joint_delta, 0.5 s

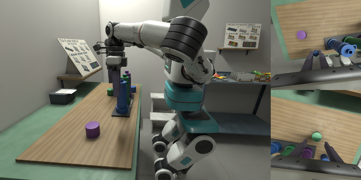R joints 116 22 -111 78 -64 86 49, 521 -121 134, 0 0 -100, 3 -100 0, 79. L joints 129 54 -110 108 -65 95 51, 407 261 180, 0 0 -100, -1 -100 0, 24. Torso joints 298. Base. Camera 296 815 394, 5 -94 -33, -100 -6 2

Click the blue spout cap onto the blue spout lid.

R455498483496470458491500 L533354543428590511582490 T499 B500500500
